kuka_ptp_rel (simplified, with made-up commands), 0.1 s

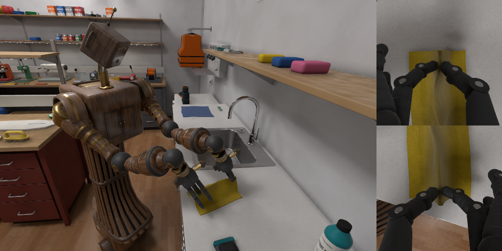R joints 50 -15 70 14 -104 39, 707 -4 990, 19 44 -88, 92 -40 0, 2, tips 0 -10 144, 23 77 145, 0 10 147, -23 79 145. L joints 65 -14 40 -31 -95 154, 787 167 992, 25 37 -89, 84 -54 1, 1, tips 0 10 145, 23 -80 144, 0 -9 147, -23 -86 142. Torso joints 739. Camera 1066 -533 1609, -56 71 -43, 78 63 2

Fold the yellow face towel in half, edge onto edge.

R: PTP_REL {A1 2.27, A2 0.70, A3 -1.32, A4 1.22, A5 -0.52, A6 0.53}
R: GRIP(0.0)
L: PTP_REL {A1 0.86, A2 -0.23, A3 0.85, A4 0.06, A5 0.44, A6 -2.00}
L: GRIP(0.0)
